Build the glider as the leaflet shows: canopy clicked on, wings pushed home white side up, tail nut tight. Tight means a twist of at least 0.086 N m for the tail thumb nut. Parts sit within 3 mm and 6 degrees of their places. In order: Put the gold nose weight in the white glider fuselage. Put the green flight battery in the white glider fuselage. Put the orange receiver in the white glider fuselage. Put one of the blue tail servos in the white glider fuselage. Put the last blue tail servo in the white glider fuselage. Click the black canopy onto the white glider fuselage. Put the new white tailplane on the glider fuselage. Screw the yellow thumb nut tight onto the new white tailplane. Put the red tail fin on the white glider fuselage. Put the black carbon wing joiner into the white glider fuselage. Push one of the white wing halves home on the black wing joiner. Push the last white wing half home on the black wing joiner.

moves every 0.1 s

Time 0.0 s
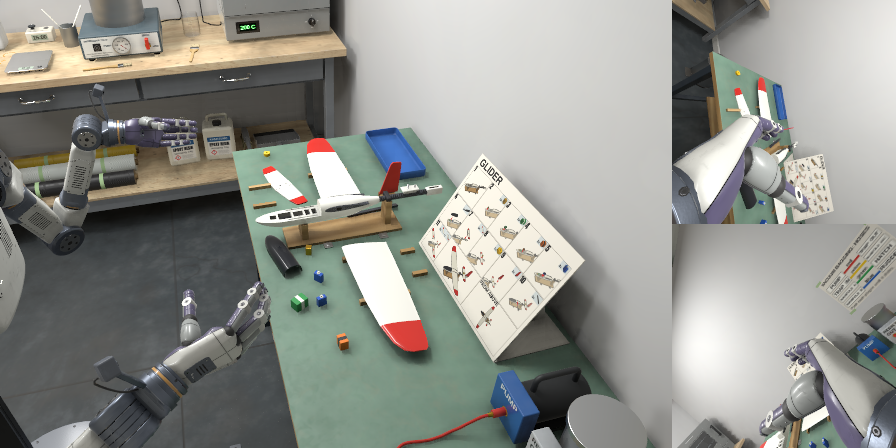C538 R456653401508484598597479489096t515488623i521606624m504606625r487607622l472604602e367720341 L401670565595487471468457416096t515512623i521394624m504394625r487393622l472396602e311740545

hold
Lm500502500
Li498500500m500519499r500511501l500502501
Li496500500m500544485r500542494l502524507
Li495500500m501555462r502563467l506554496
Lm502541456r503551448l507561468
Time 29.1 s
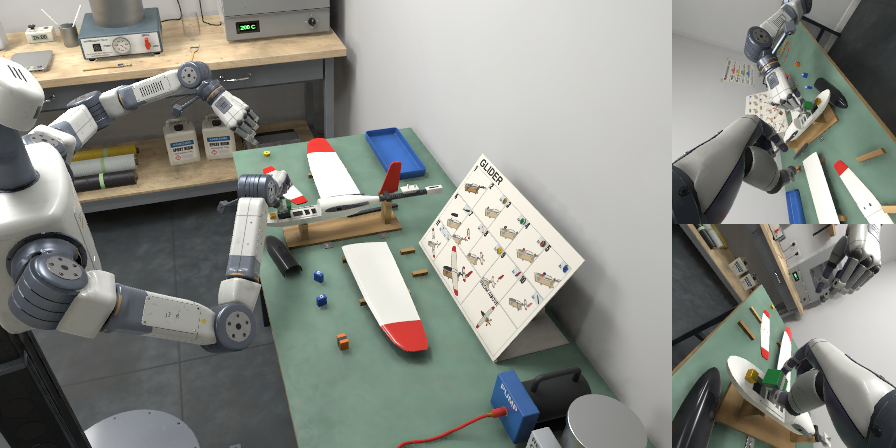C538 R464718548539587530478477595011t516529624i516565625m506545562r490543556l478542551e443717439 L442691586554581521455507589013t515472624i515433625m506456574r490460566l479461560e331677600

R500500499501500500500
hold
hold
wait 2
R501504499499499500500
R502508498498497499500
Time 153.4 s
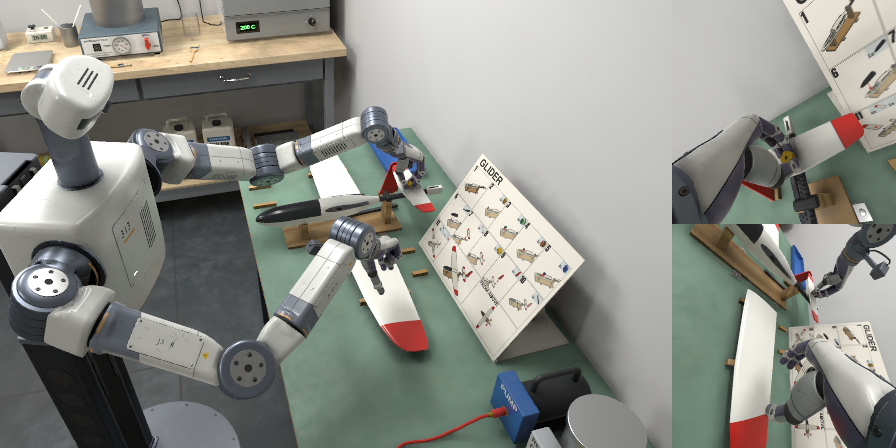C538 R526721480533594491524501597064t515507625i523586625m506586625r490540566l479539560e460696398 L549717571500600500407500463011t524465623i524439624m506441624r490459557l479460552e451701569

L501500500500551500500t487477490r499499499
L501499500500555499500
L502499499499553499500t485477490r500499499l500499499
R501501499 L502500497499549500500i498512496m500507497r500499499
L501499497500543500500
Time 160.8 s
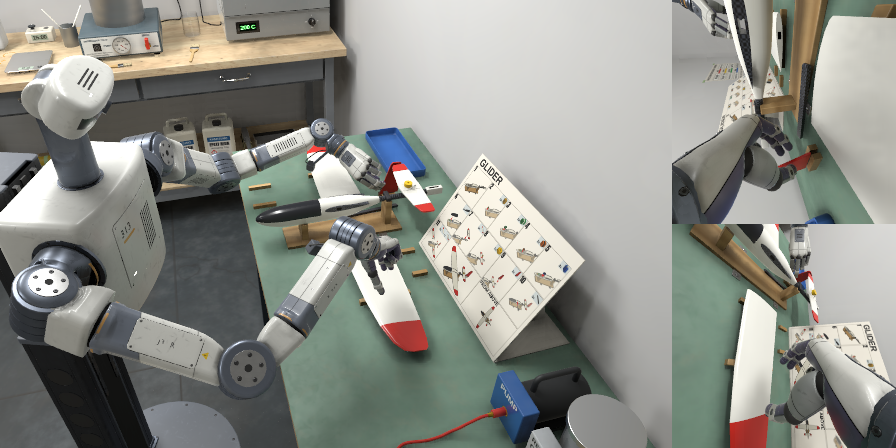C538 R526721480533594490524501597064t515507625i523586625m506586625r490540566l479539560e460696398 L530735597577561517475505597020t515471624i524435626m506436625r490459566l479461559e417716582

L504503501
L509506502
L512509502
L513510502
L510509502
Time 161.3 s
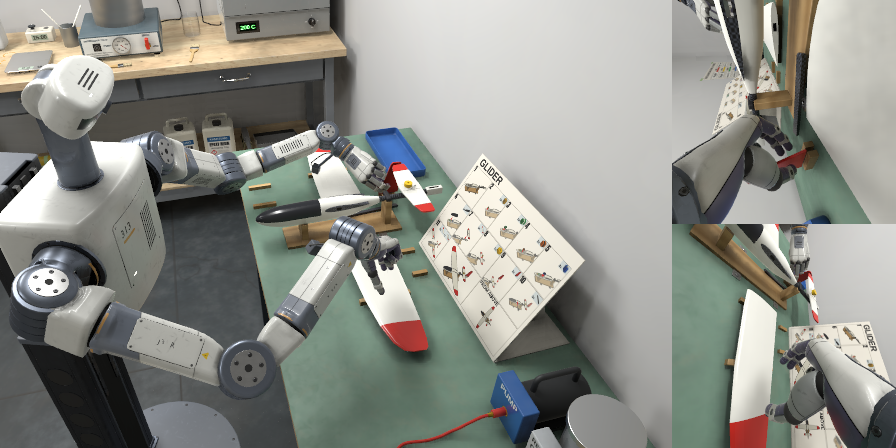C538 R526721480533594490524501597064t515507625i523586625m506586625r490540566l479539560e460696398 L534737598577561517475505597020t515471624i524435626m506436625r490459566l479461559e422715580

L507506502t500494500i500507499m500504500
L504504501
L503502501i500506500m500505500
Lt500495500i500504500m500505500
Lt500495500i500505500m500505500
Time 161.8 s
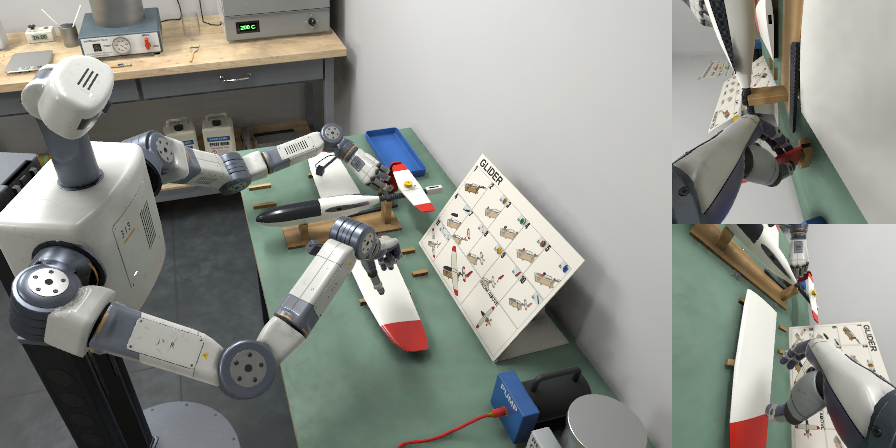C538 R526721480533594490524501597064t515507625i523586625m506586625r490540566l479539560e460696398 L537740599577561517475505597007t515464625i524443626m506441625r490459566l479461559e425715579

Lt500495500i500506500m500505500
Lt500495500i500502500m500505500
Lt500500499i499500499m500503500
Lt501490497i498505498m500503498
Lt502482493i498509497m499506496r500500497l500500498
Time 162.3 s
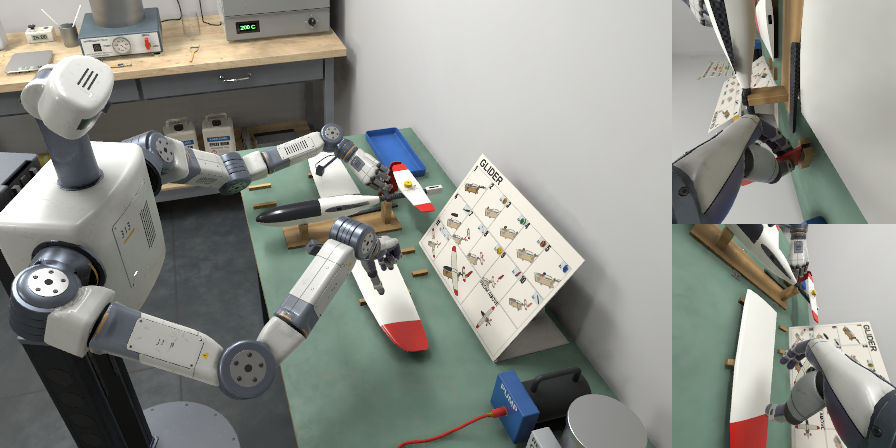C538 R526721480533594491524501597064t515507625i523586625m506586625r490540566l479539560e460696398 L537740599577561517475505597002t515462625i524445625m506446626r490459566l479461559e425715579

Lt502476490i498512496m499508495
Lm499509495l501500497
Lt502478491i497512495r499500497
Ll501499498
L500499500r500500497l500500498
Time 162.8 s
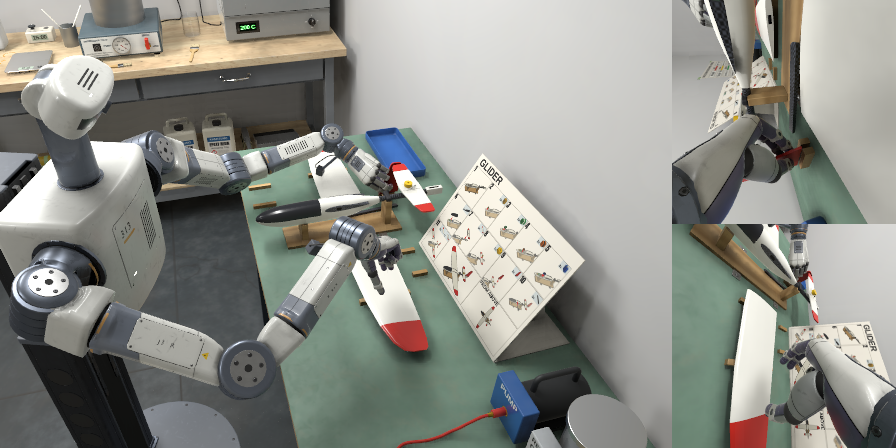C538 R526721480533594491524501597064t515507625i523586625m506586625r490540566l479539560e460697398 L537740599577561517475505597000t515460624i524446626m506445625r490459561l479460556e425715579

L500495500
L500490500r500499497l500500498
L500487500
L500487500r500499497l500499498
L500492500
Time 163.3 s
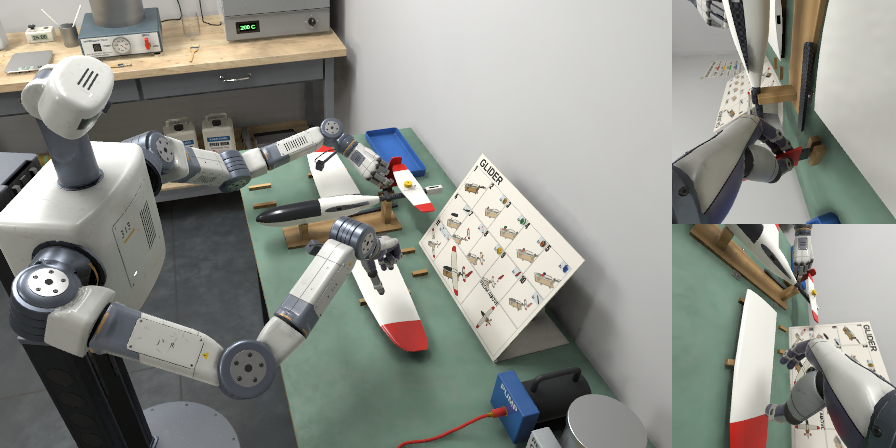C538 R526721480533594491524501597064t515507625i523586625m506586625r490540566l479539560e460696398 L537735599577561517475505597000t515460624i524446626m506445625r490459557l479460553e425714580

L500497500
Lr499499499l500499499
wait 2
L498494505
L496486512
L494474521499500500500
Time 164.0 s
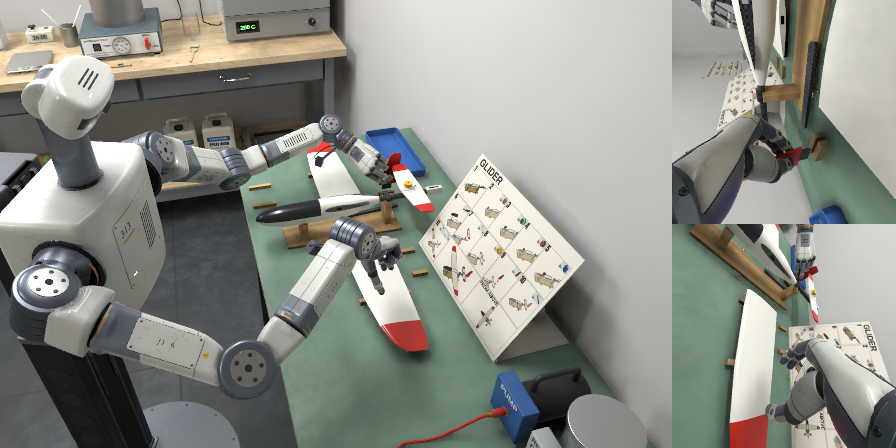C538 R526721480533594491524501597064t515507625i523586625m506586625r490540566l479539560e460696398 L537732601577561517475505597000t515460624i524446626m506445625r490458556l478459551e425712582

L494464526498500501500
L499454524497500502500
L508452515496500502500
L520458498495500502500
L531468481494500503500
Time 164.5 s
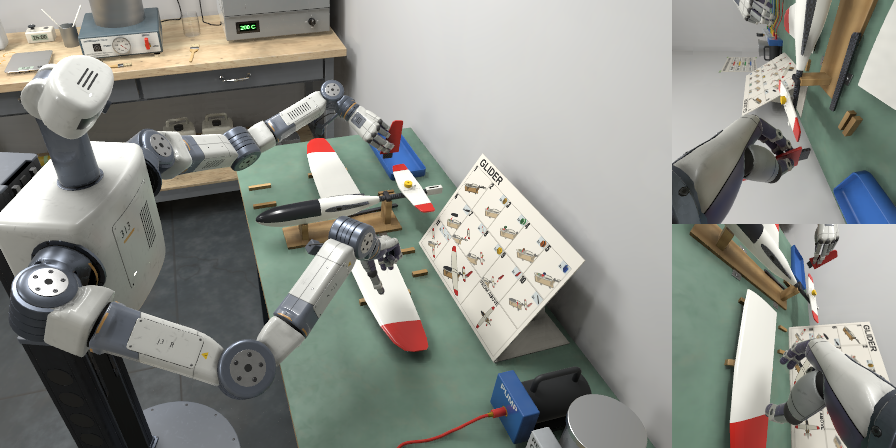C538 R526721480533594490524501597064t515507625i523586625m506586625r490540566l479539560e460696398 L539710610576564513475510596000t515460624i524446626m506445625r490458556l478459551e434698586

L537480468493500503500
L538490462493500503500
L537498459494500502500
L536503460494500502500
L534510461494500502500
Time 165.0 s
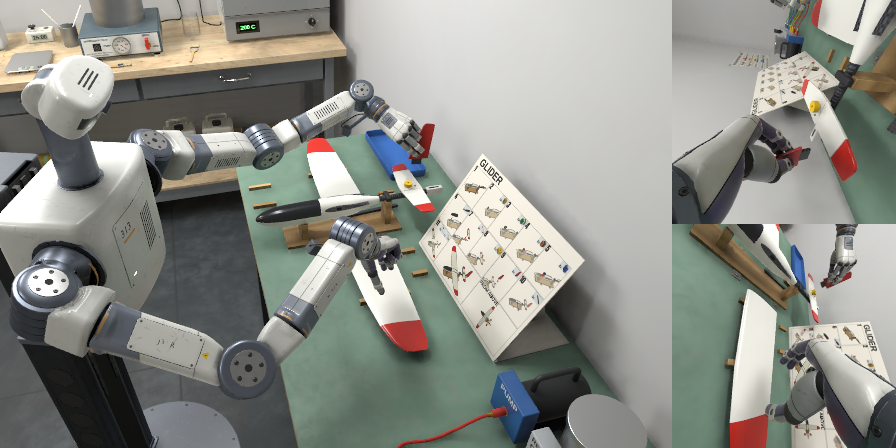C538 R526721480533594490524501597064t515507625i523586625m506586625r490540566l479539560e460696398 L558705590572569504475521594000t515460624i524446626m506445625r490458556l478459551e451691575

L530513463495500501500
L521516474497500501500
L512514486
L504508495
hold
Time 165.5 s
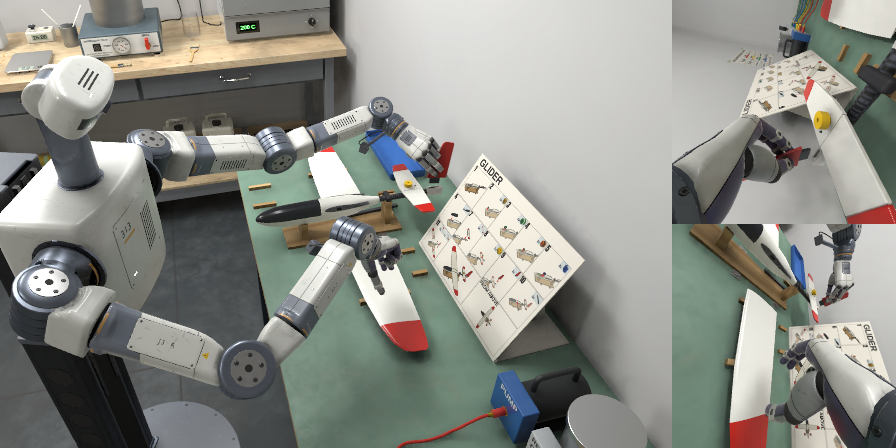C538 R526721480533594490524501597064t515507625i523586625m506586625r490540566l479539560e460696398 L568712578571571500474525593000t515460624i524446626m506445625r490458556l478459551e459689567

hold
L500500500
hold
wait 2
L500504500
L500508500499499499500
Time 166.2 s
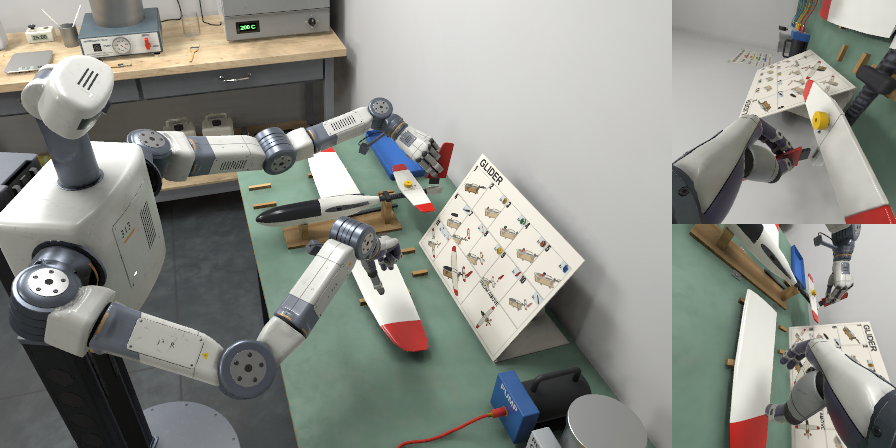C538 R526721480533594491524501597064t515507625i523586625m506586625r490540566l479539560e460697398 L568712578571571501474525593000t515460624i524446626m506445625r490458556l478459551e459689567

L501508500
L501504500500500500500
L501501501
L501501501
L501501502
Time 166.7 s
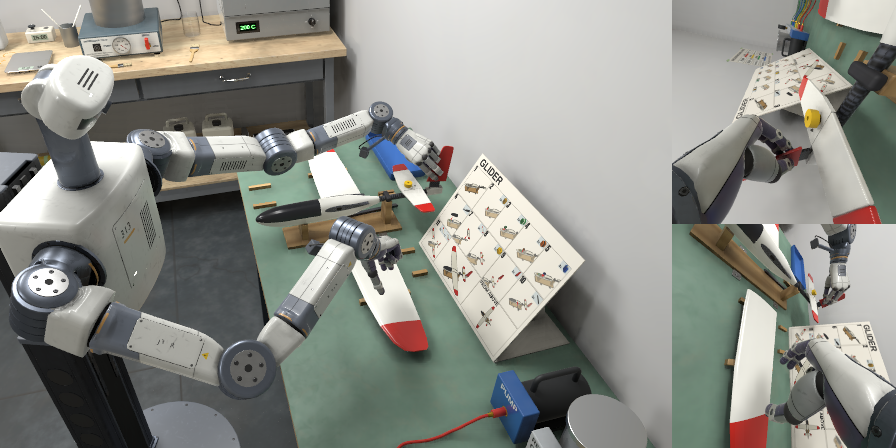C538 R526721480533594491524501597064t515507625i523586625m506586625r490540566l479539560e460696398 L569715578571570500474526593000t515460624i524446626m506445625r490458556l478459551e459689566

L501501502
L501501501502500499500
L500501499505500498500
L499501498507500498500
L499502497507500498500
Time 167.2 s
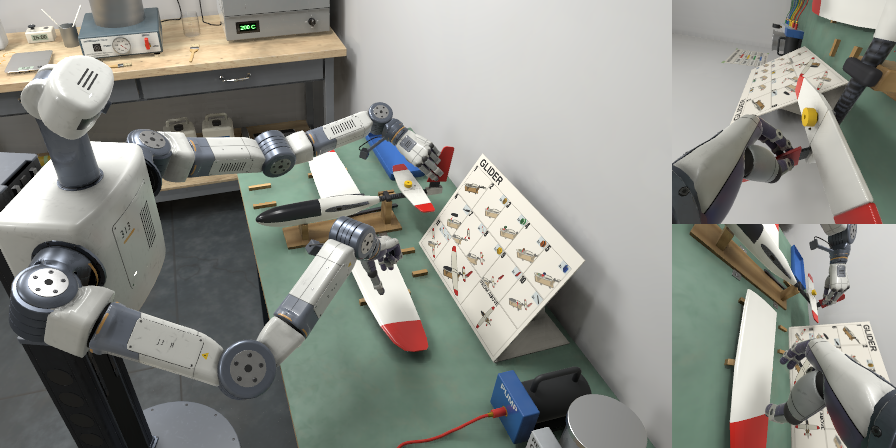C538 R526721480533594491524501597064t515507625i523586625m506586625r490540566l479539560e460696398 L569715578573569504475521595000t515460624i524446626m506445625r490458556l478459551e458692566

L499502497507500497500
L498502496507500497500
L499502497508500497500
L499502497507500498500
L499502497506500498500
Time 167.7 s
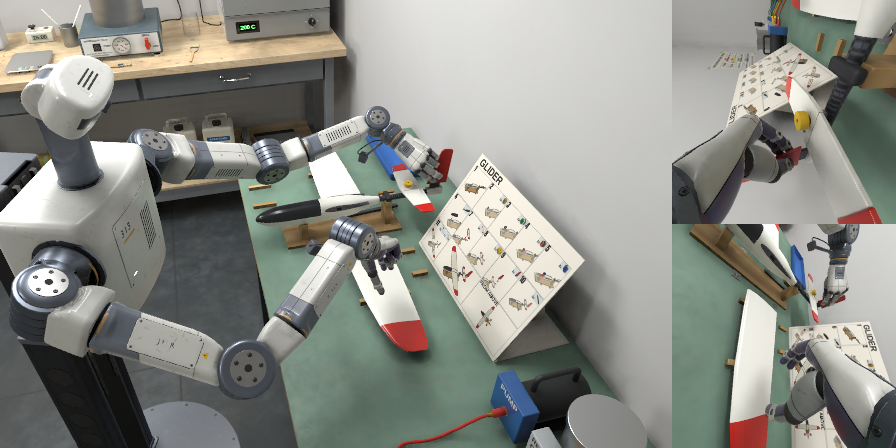C538 R526721480533594491524501597064t515507625i523586625m506586625r490540566l479539560e460697398 L568716576576564513475509596000t515460624i524446626m506445625r490458556l478459551e454698567

L499504497505500498500
L499506498
L499507499
L500506499
L500505499
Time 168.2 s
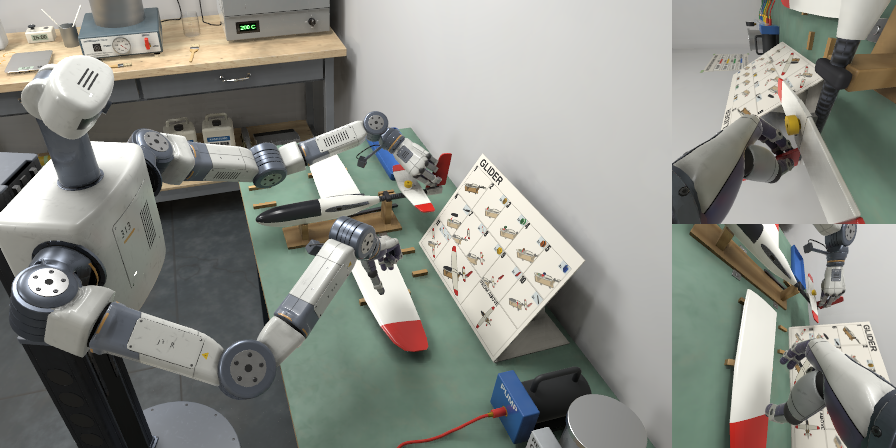C538 R526721480533594491524501597064t515507625i523586625m506586625r490540566l479539560e460697398 L568718576577562516475505597000t515460624i524446626m506445625r490458556l478459551e452701567

L500503500
hold
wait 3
Lt501489497i498506498m500505498
Lt501500500i500500501m500501500
Lt500502500i500498500m500498500
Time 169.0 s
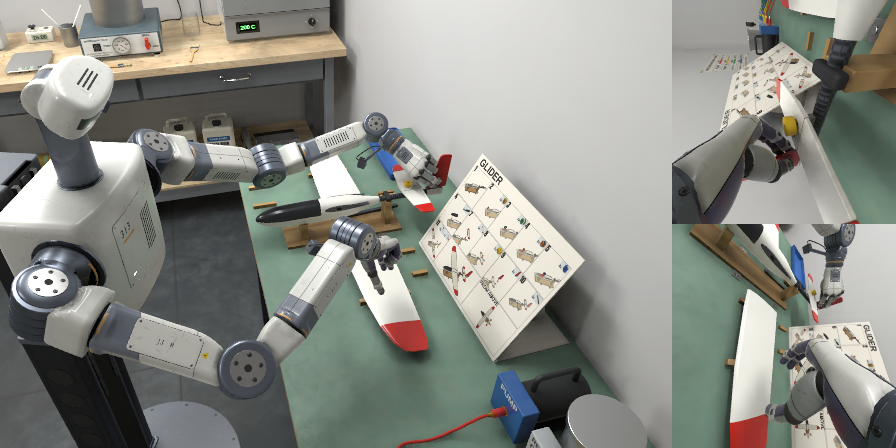C538 R526721480533594491524501597064t515507625i523586625m506586625r490540566l479539560e460696398 L568719576577562516475505597002t515462625i524445627m506445625r490458556l478459551e452701567

Lt500504500i500495500m500496500
Lt500509499i499493498m500489499r500501502l500500502
Lt501510499i500489499m500490500r501503503l500501504
Lt501506500i500493500m500495500r500501506l500501503
Lt500502500r500501504l501502504
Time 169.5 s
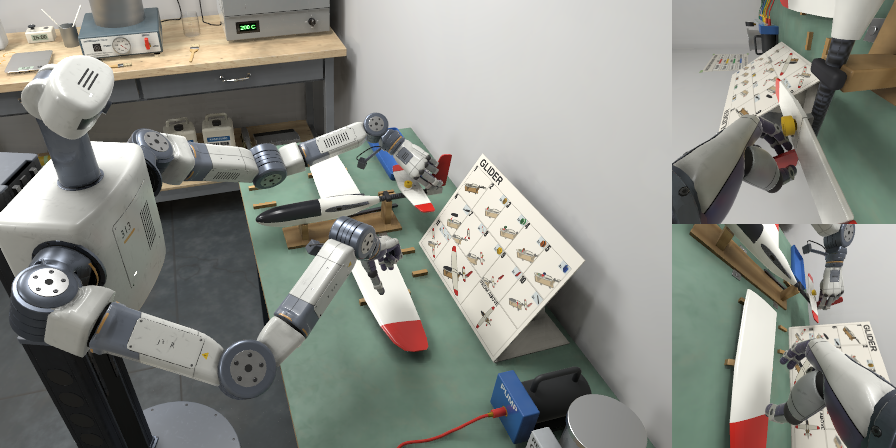C538 R526721480533594490524501597064t515507625i523586625m506586625r490540566l479539560e460697398 L568719576577562516475505597022t515471624i524435625m506434625r490460560l478460555e452701567

L500500500r500500503
Li500501500r500500502l501501504
L497498499r500500502l500500502
L492494498r500500502l500500502e490504509
L486489498r500500502
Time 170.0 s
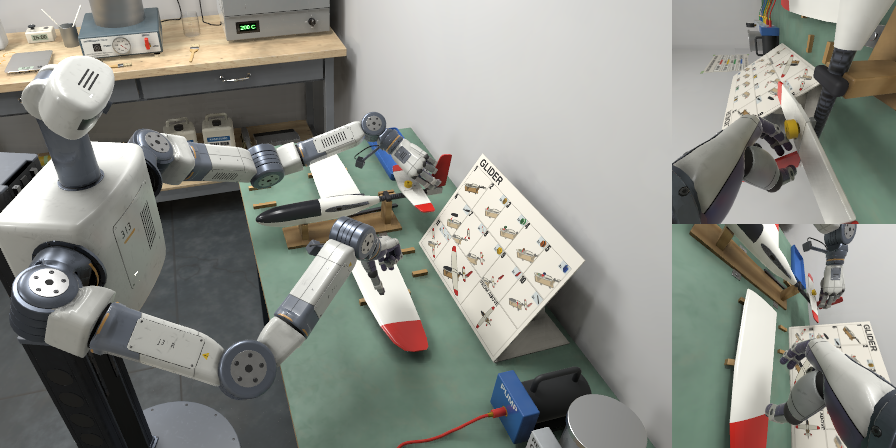C538 R526721480533594491524501597064t515507625i523586625m506586625r490540566l479539560e460697398 L566718575577562516475505597021t515471624i524435625m506435625r490460564l478461559e450702569

L481484497499500502500r500500502
L477482497497500506500
L474482499494501511500
L473484502493501515500
L474488505492501516500
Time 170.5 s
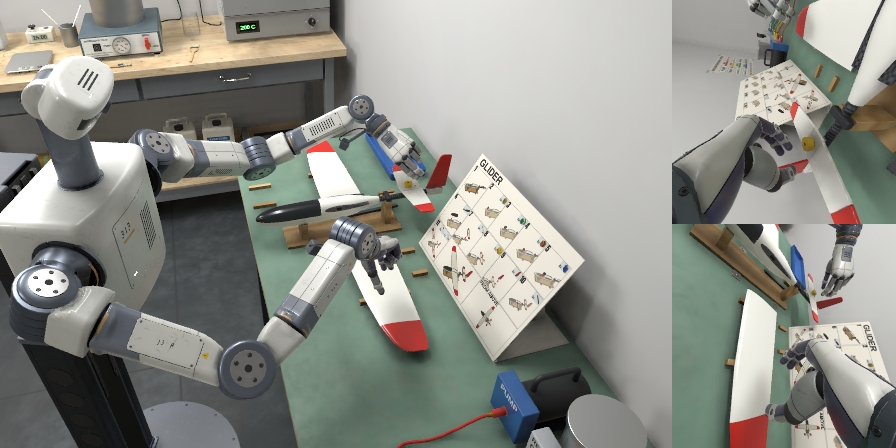C538 R526721480533594491524501597064t515507625i523586625m506586625r490540566l479539560e460697398 L552709575565575510475508596021t515471624i524435625m506435625r490460566l478461559e444701576

L475492508491501516500
L475496509491501517500
L476500510492501517500
L477503511492501516500
L477508512491501516500
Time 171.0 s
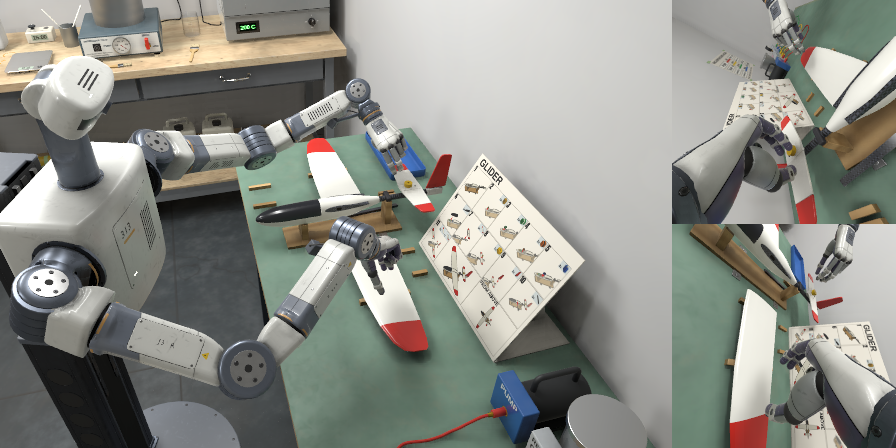C538 R526721480533594491524501597064t515507625i523586625m506586625r490540566l479539560e460697398 L539709579543590498473515595021t515471624i524435625m506435625r490460566l478461559e444694580

L476513513491501516500
L476518515491501516500
L476524516492501515500
L479525513493501513500
L485521509495500509500
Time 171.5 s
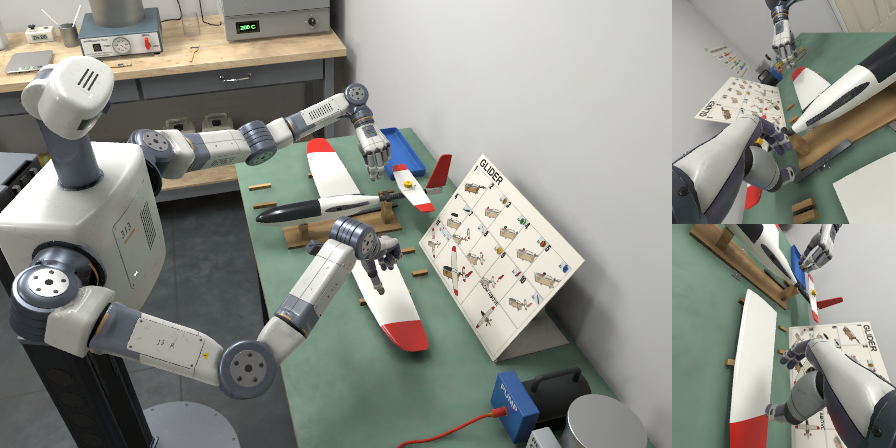C538 R526721480533594491524501597064t515507625i523586625m506586625r490540566l479539560e460697398 L525721586515597481469523592021t515471624i524435625m506435625r490460566l478461559e444692581

L492513505498500505500
hold
hold
hold
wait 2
Lt500504501i499494501m500503498
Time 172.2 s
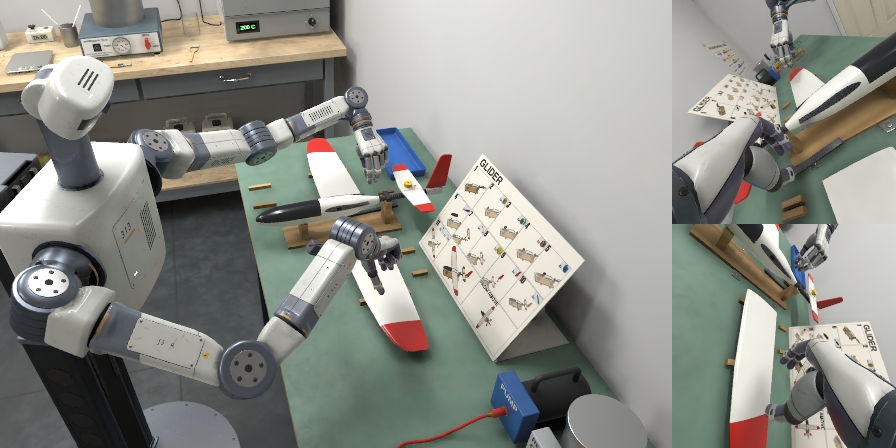C538 R526721480533594490524501597064t515507625i523586625m506586625r490540566l479539560e460697398 L524723587512597480468523592021t515471624i524435625m506435625r490460566l478461559e445691581

Lt500516503i498480503m499515486
Lt500530501i494468500m500522467
Lt500535498i495469498m501518460
Lt500526496i494478495m501507469
hold
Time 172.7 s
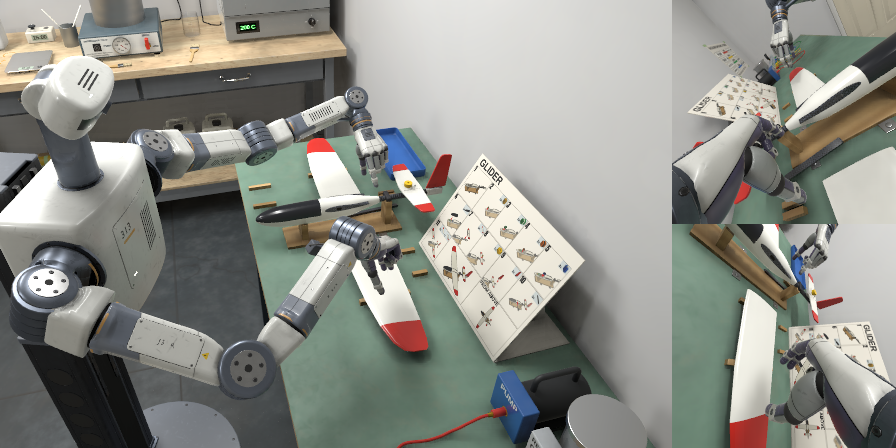C538 R526721480533594491524501597064t515507625i523586625m506586625r490540566l479539560e460697398 L524723587512597480468523592064t515508624i518398625m506458583r490460566l478461559e445691581

Lt501505499m500500494
Li499499500m500499496
Lm500499496
hold
hold
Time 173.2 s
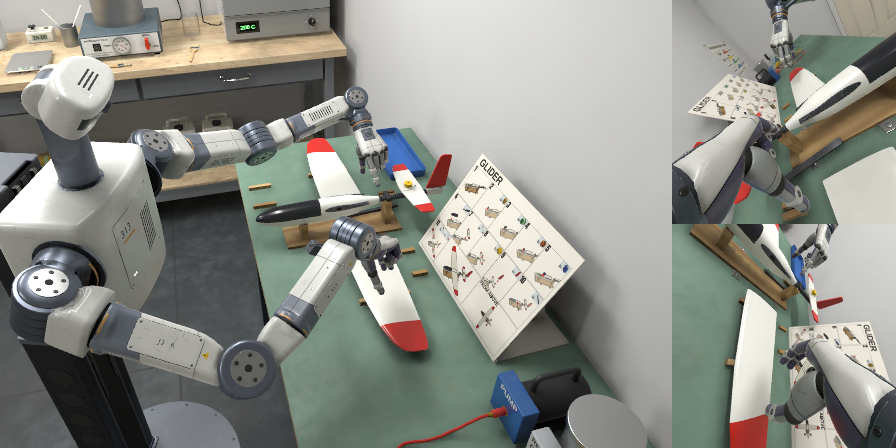C538 R526721480533594491524501597064t515507625i523586625m506586625r490540566l479539560e460697398 L524723587512597480468523592072t516513623i515394624m506457574r490460566l478461559e445691581

Lt500489502i500509502
Lt500486502i500512502
Lt500486501i500512501
Li500511494
Li500511489
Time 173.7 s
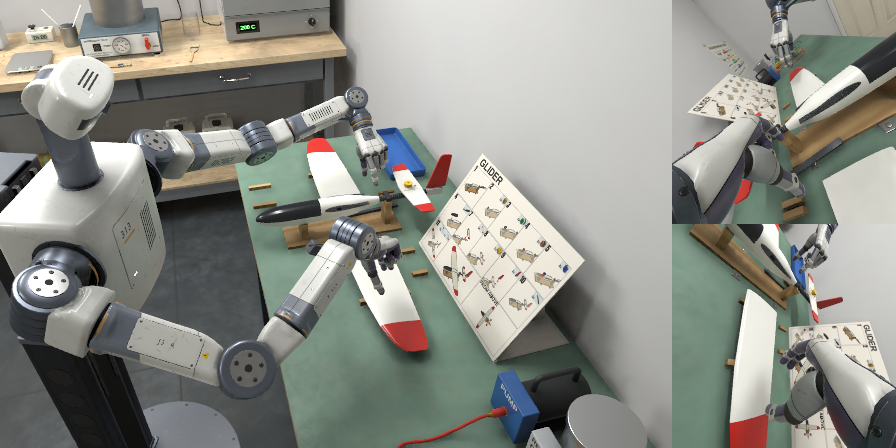C538 R526721480533594491524501597064t515507625i523586625m506586625r490540566l479539560e460697398 L524723587512597480468523592046t516496627i515413623m506457574r490460566l478461559e445691581

Li501512483
Lt500501497i501510487
Lt500496493i501510493
Lt500489486i501510499
Lt500489484i501510500
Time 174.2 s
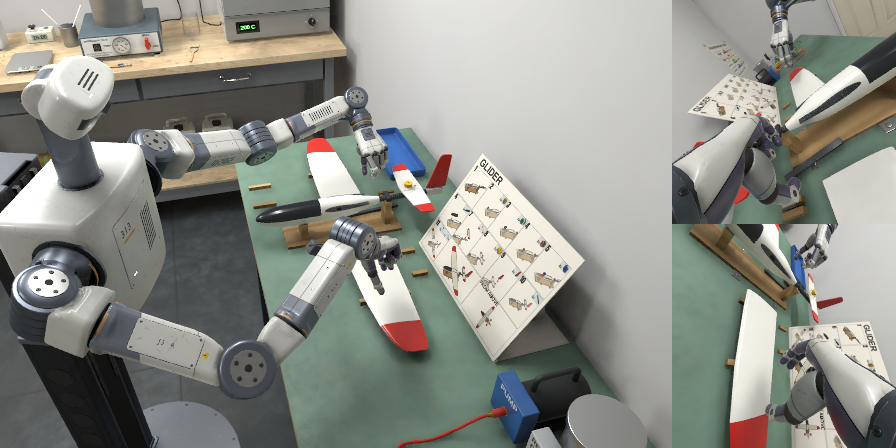C538 R526721480533594491524501597064t515507625i523586625m506586625r490540566l479539560e460697398 L524723587512597480468523592033t516490619i517428608m506457574r490460566l478461559e445691581

Lt500490488i500505500
Lt501491494i501503500
Lt501490498i500501500
Lt500498499i500502499
Lt500499499i501505498m500499499r500500499l501500499
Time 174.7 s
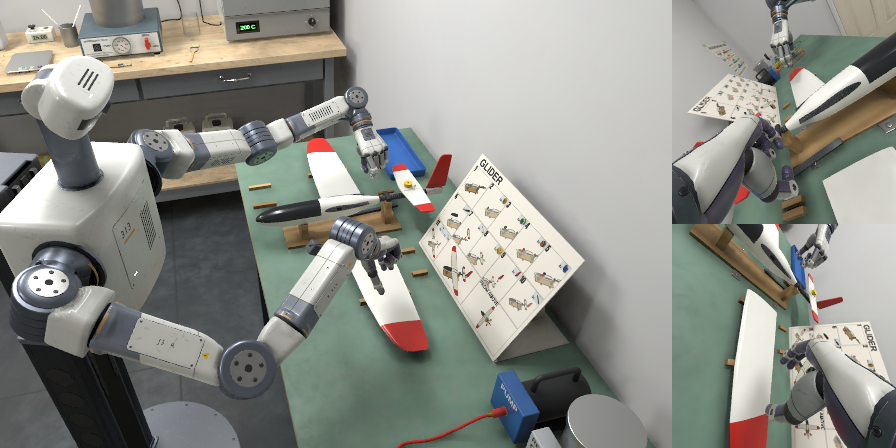C538 R526721480533594491524501597064t515507625i523586625m506586625r490540566l479539560e460697398 L524723587512597480468523592016t517477606i517435607m506457574r490460566l478461559e445691581

Lt500498500i500501500m500499500r500499500l501500500
Lr500500501
Lt501496500m500500501r500500501l500500501
Lt500499500i500501500
Lt501496498i501505498m500500498r500500497l500500498
L500501499t500498500i500499500m500500501r500500499l500500499
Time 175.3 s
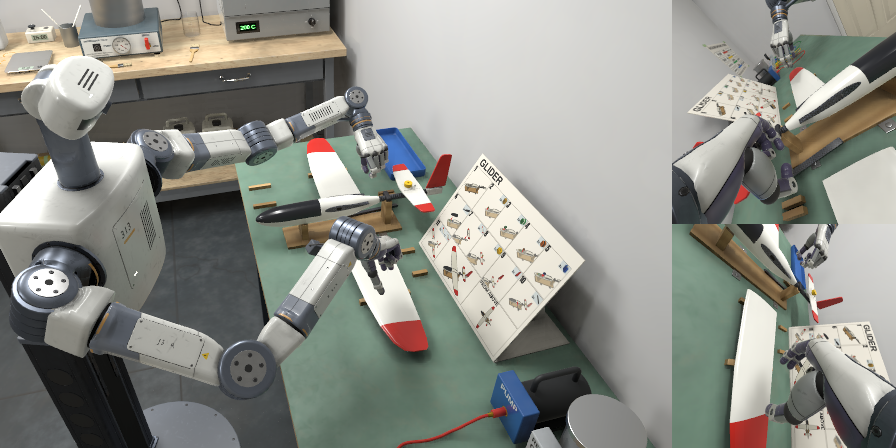C538 R526721480533594491524501597064t515507625i523586625m506586625r490540566l479539560e460697398 L524723587512597480468523592011t517472606i518437607m506456574r490460566l479461559e445691581

L500503499m500500501l500500501
L501506498r500500501l500500501
L501508498r500500501
L502509497
L502509497
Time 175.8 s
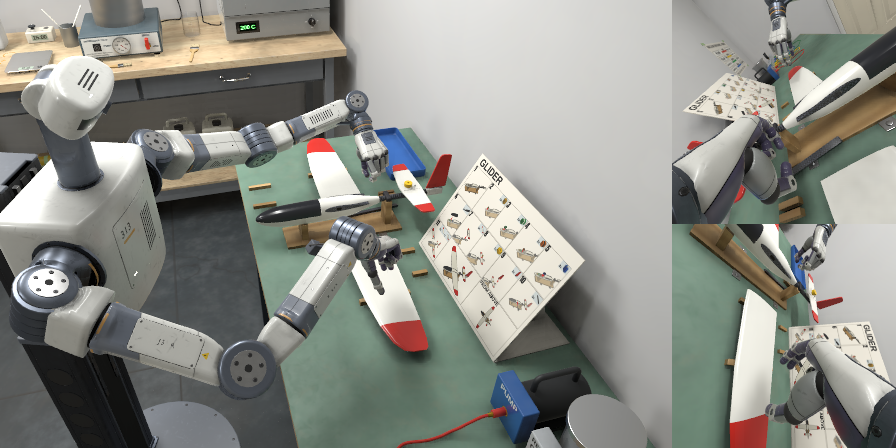C538 R526721480533594491524501597064t515507625i523586625m506586625r490540566l479539560e460697398 L524726585512597480468523592010t517471606i518435608m506456574r490460566l479461560e445693580

L501510497
L501510497
L502509497
L502509497
L502510496
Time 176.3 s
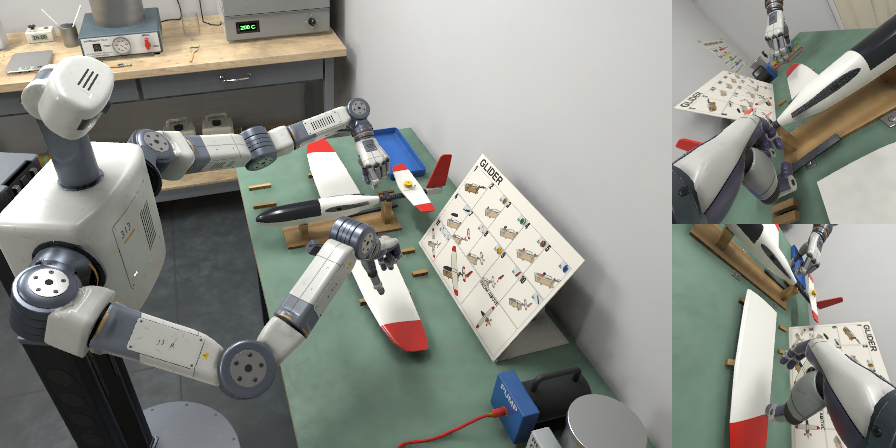C538 R526721480533594490524501597064t515507625i523586625m506586625r490540566l479539560e460697398 L525731584512597480468523592010t517471606i518435608m506456574r490460566l479461560e445695579

L502513496
L502516495
L503519494
L503520493
L503520493
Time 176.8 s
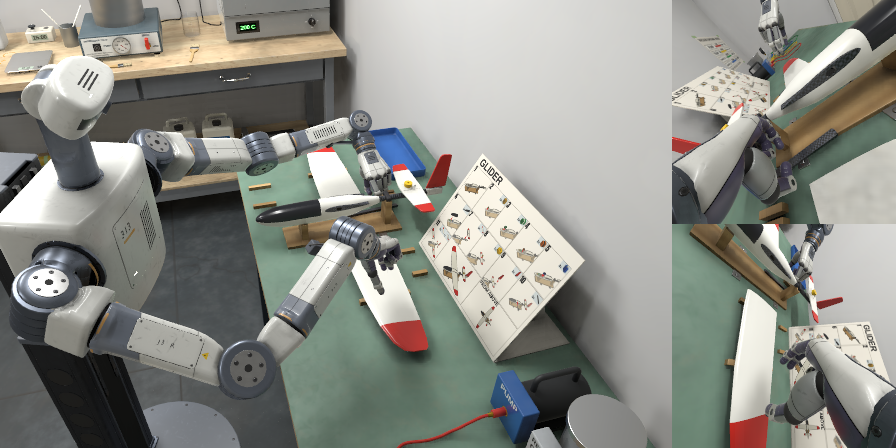C538 R526721480533594490524501597064t515507625i523586625m506586625r490540566l479539560e460697398 L526739581512597480468523592010t517471606i518435608m506456574r490460566l479461560e446698576

L503520494
L503519494
L503517495
L502513496
L502508497
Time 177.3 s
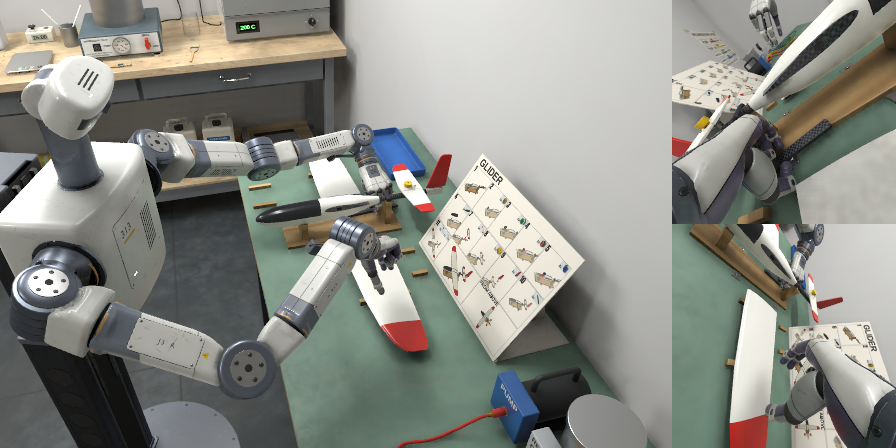C538 R526721480533594490524501597064t515507625i523586625m506586625r490540566l479539560e460697398 L528749578513597480468523592010t517471606i518435608m506457574r490460566l479461560e448700573

L501504497
hold
hold
Lt500495500i500504501
hold
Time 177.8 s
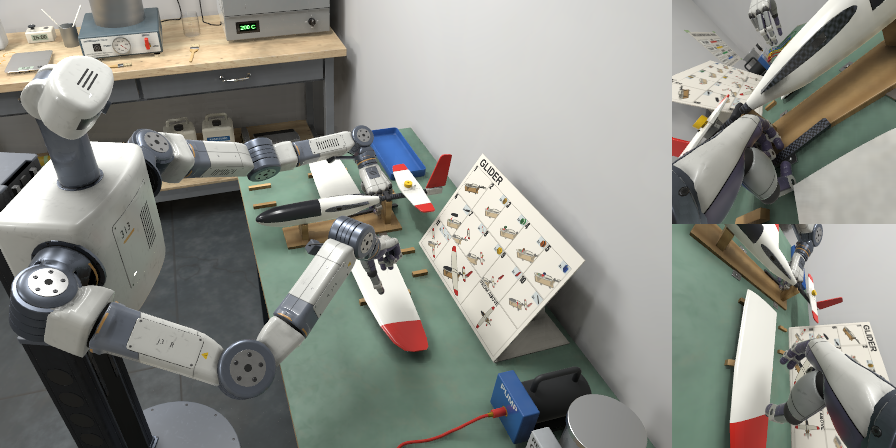C538 R526721480533594490524501597064t515507625i523586625m506586625r490540566l479539560e460697398 L528749578513597480468523592009t517470606i518435607m506457573r490460566l479461560e448700573

hold
Lt501502500i501505500
hold
Li500505501
Lt500501500i500504501
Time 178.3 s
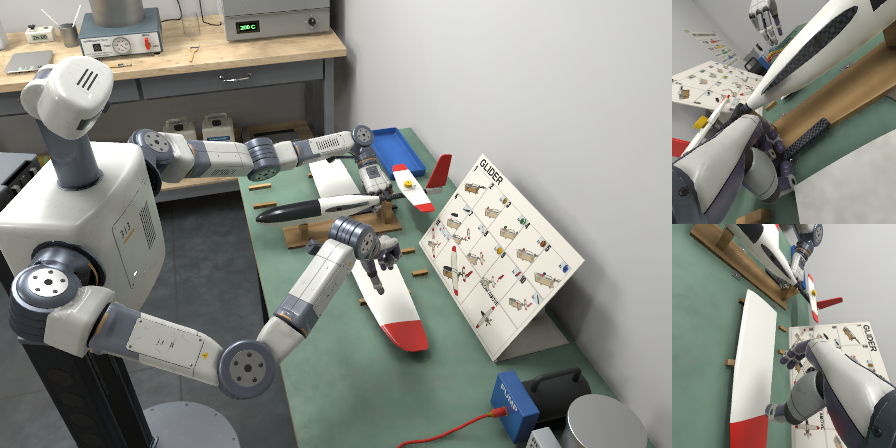C538 R526721480533594490524501597064t515507625i523586625m506586625r490540566l479539560e460697398 L528749578513597480468523592006t518470606i518441607m506458573r490460566l479461560e448700573

Li500504501
Li501504501
Li501504501
Lt500497499i500501500m500499501
L501503499t500493497i500503498m500499499r500500497l500500498
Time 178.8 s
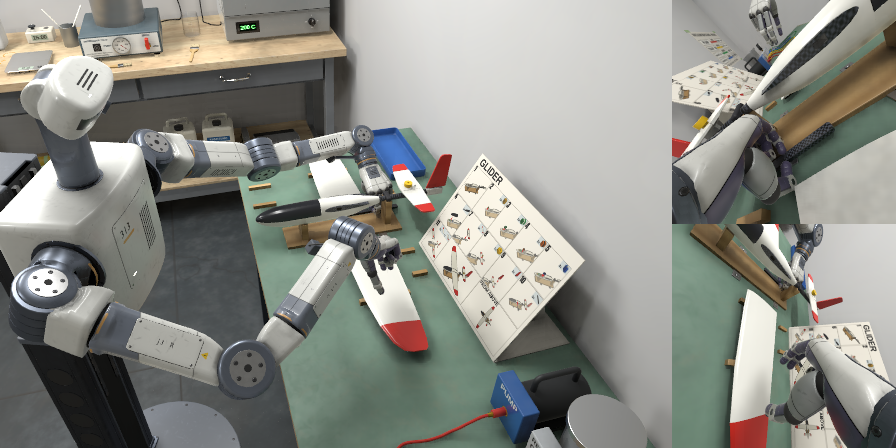C538 R526720480533594491524501597064t515507625i523586625m506586625r490540566l479539560e460697398 L528749578513597480468523592004t518470606i519445607m506458573r490460566l479461560e448700573

L501501499t501490496i501506496m500500497l501500497
L500498500r500500497
L500494501m500500497r500500497l501499497
L499488502i501508495m500500497r500500497
L497483504m500500497r500500497l500500498
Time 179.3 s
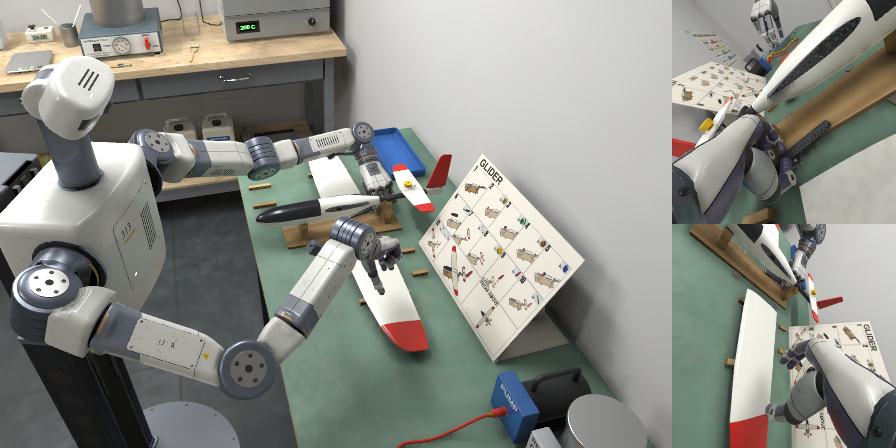C538 R527721480533594491524501597064t515507625i523586625m506586625r490540566l479539560e460697398 L528747579512597480468523592001t519466605i519443608m506457569r490460561l479460555e448699574

L496481506t499495497m500500497r500500497l500500498
L497483507
L498487505t499496498i502509494m500499497r500499498l500499498
hold
L500498500
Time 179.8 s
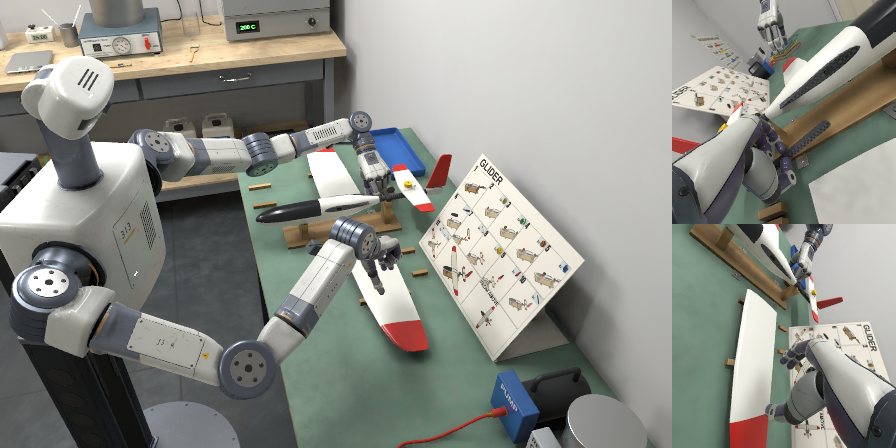C538 R526721480533594491524501597064t515507625i523586625m506586625r490540566l479539560e460697398 L526739581513597480468523592001t519466605i518443608m506457564r490459558l479459552e446698576

Lm500499499r499499499l500499499
hold
hold
Li502510493m500499499r500499499l500499499
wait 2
Le498497503
Le496493507
Le495491509
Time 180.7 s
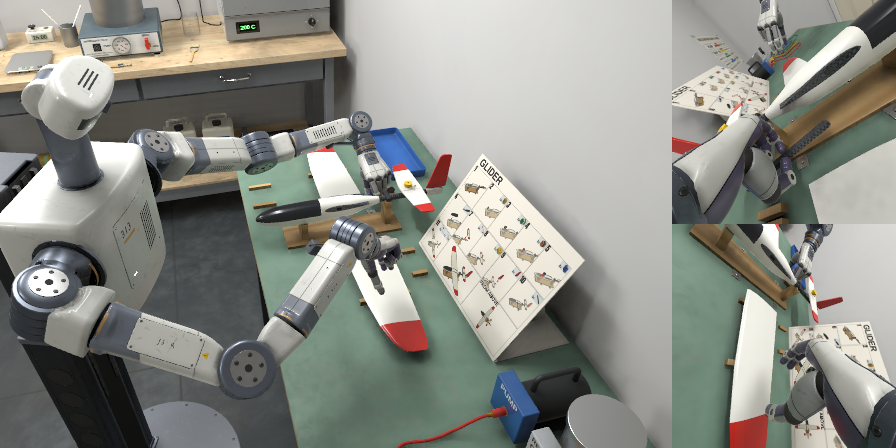C538 R526721480533594491524501597064t515507625i523586625m506586625r490540566l479539560e460696398 L526739581512597480468523592002t519466605i518443608m506455562r490458556l478458551e445696578

Le496490509
Lt498497498r500499499e496490508
Le497490507
Le498489507
Le498489507
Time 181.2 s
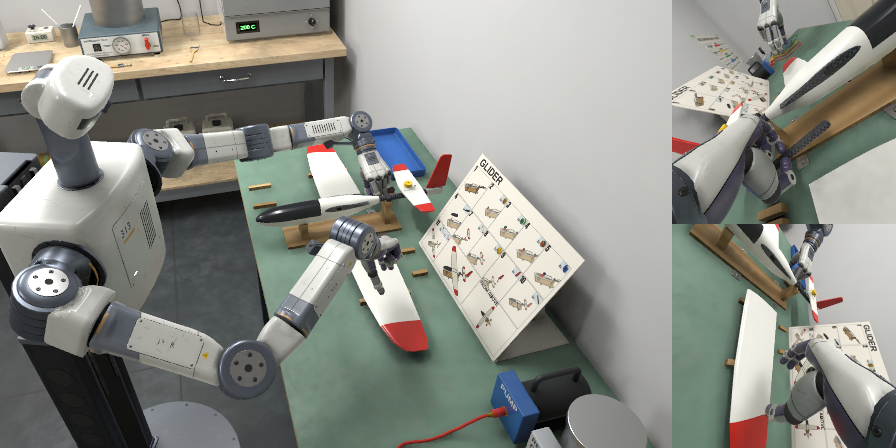C538 R526721480533594491524501597064t515507625i523586625m506586625r490540566l479539560e460696398 L526739581512597480468523592002t519466605i518443608m506455562r490457556l478458551e443691582

Le498489506
Le499489505
Le500489504
Le500489504
Le501489503
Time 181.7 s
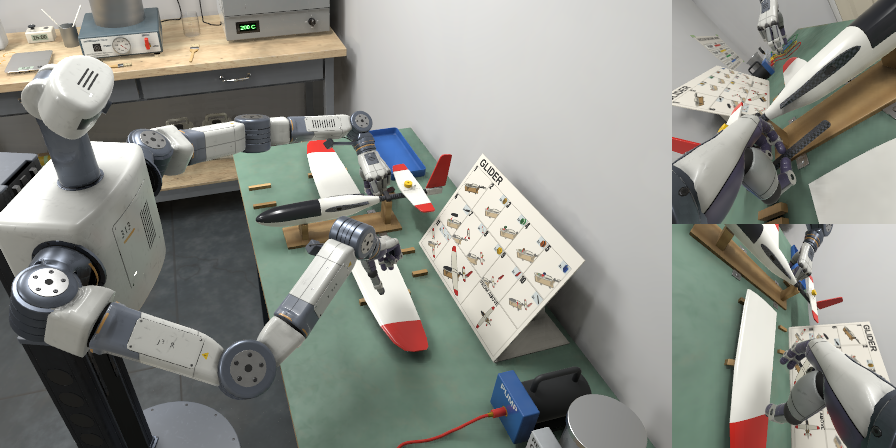C538 R526721480533594491524501597064t515507625i523586625m506586625r490540566l479539560e460697398 L526739581512597480468523592002t519466605i518443608m506455562r490457555l478458551e443685584

Lt498497499i503511492e501488503
Le501488502
Le502489502
Li494508494e502490501
Le503490500
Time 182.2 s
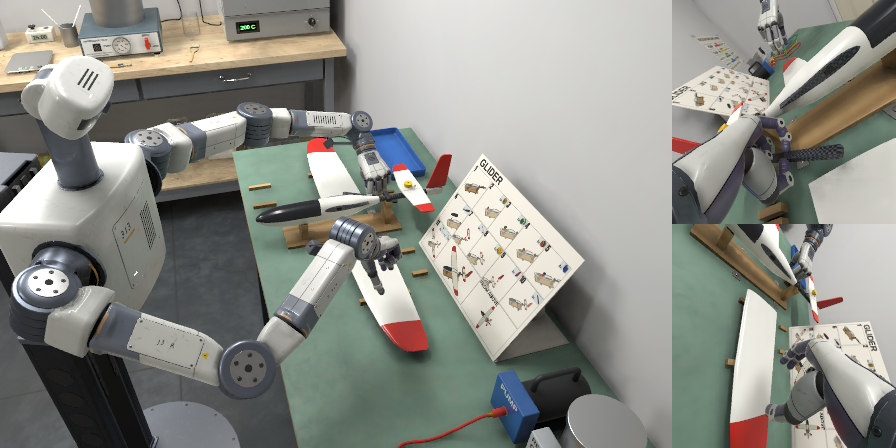C538 R526721480533594490524501597064t515507625i523586625m506586625r490540566l479539560e460697398 L526739581512597480468523592001t516466606i525445607m506455562r490457555l478458551e444679585

Le503489500
Le505488499
Lt501497498i503510492
Le504492499
Le504492499
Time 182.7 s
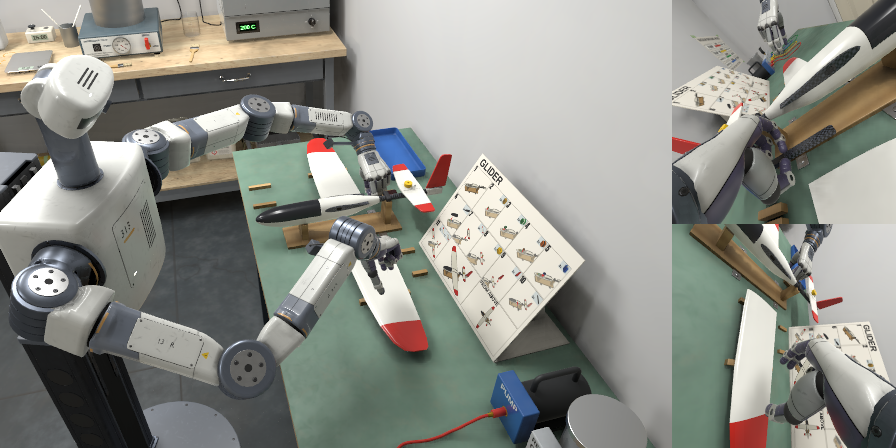C538 R526721480533594490524501597064t515507625i523586625m506586625r490540566l479539560e460696398 L526739581512597480468523592002t518466606i523443608m506455562r490457555l478458551e446674585

hold
hold
hold
hold
hold
Lt503497499i497510492e497506501
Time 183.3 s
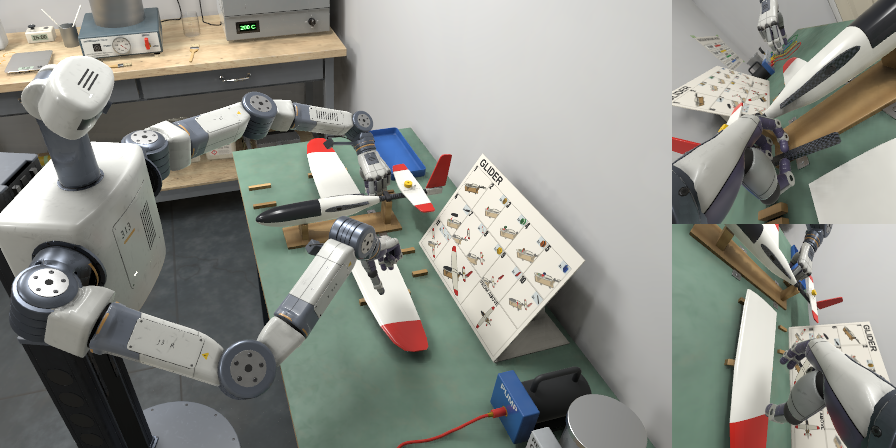C538 R526721480533594491524501597064t515507625i523586625m506586625r490540566l479539560e460697398 L526739581513597480468523592001t517466606i524444608m506455562r490457555l478458551e446673585

Le496511502
hold
Le497510501
Le497512501
Le497512500
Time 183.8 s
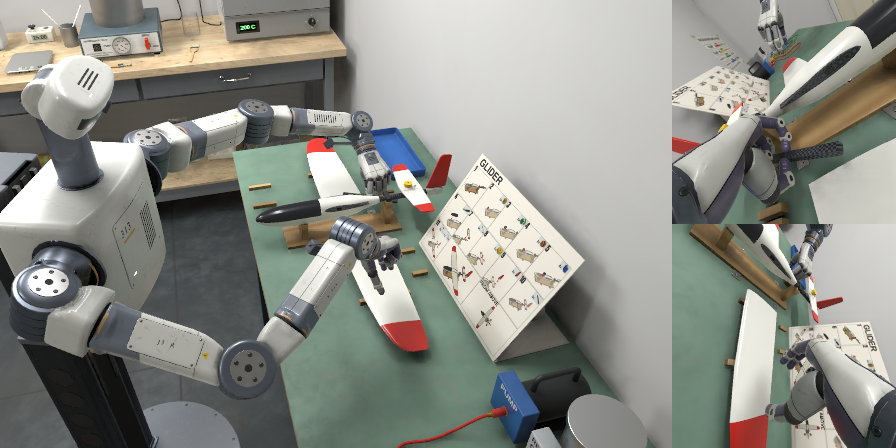C538 R526721480533594491524501597064t515507625i523586625m506586625r490540566l479539560e460697398 L526739581513597480468523592001t517466606i527445607m506455562r490457555l478458551e444678585

Lt504496499e498509500
Le498510499
Le498511498
Le499511498
Lt504495497i494509493e499511497
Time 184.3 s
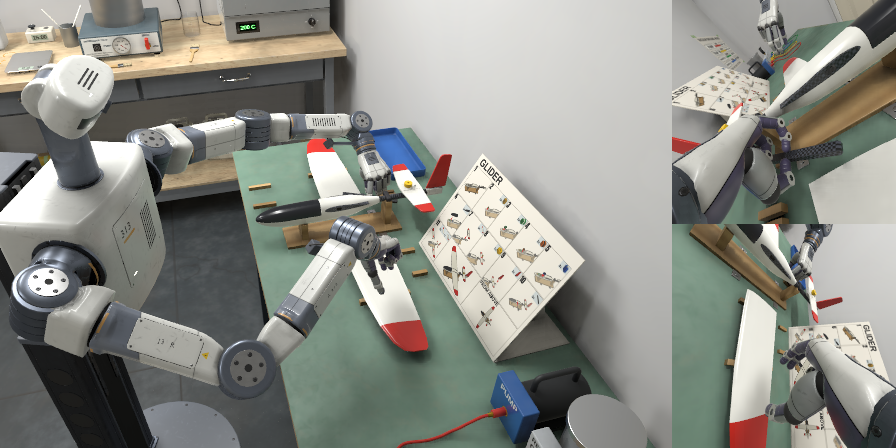C538 R526721480533594491524501597064t515507625i523586625m506586625r490540566l479539560e460696398 L526739581513597480468523592001t517466607i527445607m506455562r490457555l478458551e443684585

Le500511497
Le500510496
Le501511496
Le501510496
Le501510495
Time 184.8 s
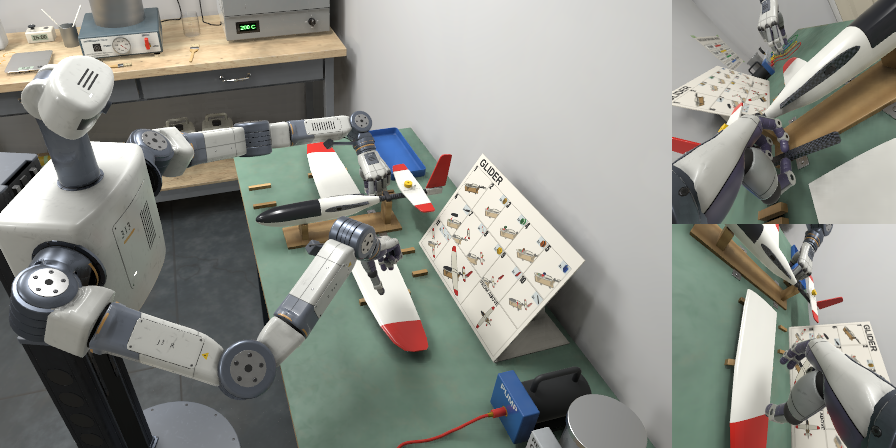C538 R526721480533594490524501597064t515507625i523586625m506586625r490540566l479539560e460697398 L526739581512597480468523592001t518466606i525444608m506455562r490457555l478458551e443690583

Le502510494
Le502510493
hold
hold
hold
